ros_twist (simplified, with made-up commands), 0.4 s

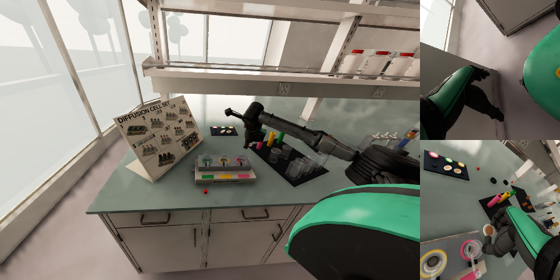R 468 -505 977, 0 0 -100, 39 -92 0, 17, tips 17 25 107, 17 68 108, 6 45 64, -10 41 58, -22 42 52. L 128 312 420, -12 16 -98, -99 7 14, 96, tips 15 12 123, 21 -106 124, 4 -106 125, -13 -107 122, -28 -104 102. Base. Head -32 28. Camera 113 -49 1344, 70 -47 -54, -53 -85 5

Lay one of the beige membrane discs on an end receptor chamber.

right_twist: {linear: {x: 0.001, y: 0.000, z: -0.001}, angular: {x: 0.00, y: 0.00, z: 0.00}}
right_gripper: {position: 0.002}
right_thumb: {thumb_x: 0.003, thumb_y: 0.000, thumb_z: 0.001}
right_index: {index_x: 0.000, index_y: 0.000, index_z: 0.000}
right_middle: {middle_x: 0.000, middle_y: 0.000, middle_z: 0.000}
right_ring: {ring_x: 0.000, ring_y: 0.002, ring_z: -0.002}
right_little: {little_x: 0.000, little_y: 0.000, little_z: 0.000}
left_twist: {linear: {x: 0.001, y: 0.000, z: 0.000}, angular: {x: 0.00, y: 0.00, z: 0.00}}
left_gripper: {position: 0.096}
left_thumb: {thumb_x: 0.000, thumb_y: 0.000, thumb_z: 0.000}
left_index: {index_x: 0.000, index_y: 0.000, index_z: 0.000}
left_middle: {middle_x: 0.000, middle_y: 0.000, middle_z: 0.000}
left_ring: {ring_x: 0.000, ring_y: 0.000, ring_z: 0.000}
left_little: {little_x: 0.000, little_y: 0.000, little_z: 0.000}
cmd_vel: {linear: {x: 0.004, y: 0.000}, angular: {z: 0.002}}
head: {pan: 0.00, tilt: 0.00}
